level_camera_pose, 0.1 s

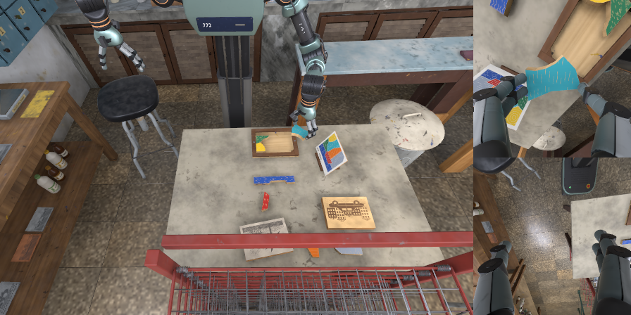R -452 542 794, 0 100 0, 100 0 -7, 126, tips 0 -75 146, 12 74 147, -12 74 147. L 252 833 705, 1 100 -5, -50 5 87, 79, tips 0 50 146, 12 -47 146, -12 -46 146. Base. Camera 968, -4 83 56, 100 5 0
R387636448500600500600500493126t500500500i500500500m500500500 L563708426501600495450505587079t500500500i500500500m500500500 B500500500

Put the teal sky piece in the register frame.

R387636449500600500600500493126 L550716426501600494472506596064t500491500i500506500m500507500
